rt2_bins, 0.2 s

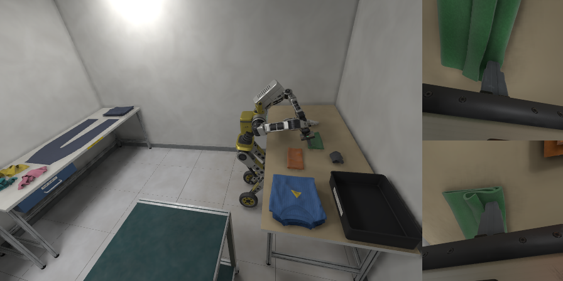R 492 -82 824, 34 0 -94, -94 0 -34, 0. L 489 117 823, 35 -1 -94, -94 1 -35, 0. Base. Camera 148 -1687 1913, -29 79 -54, 96 26 -13

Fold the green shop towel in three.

0 127 128 128 128 127 128 162 128 128 129 128 128 128 162 128 128 128
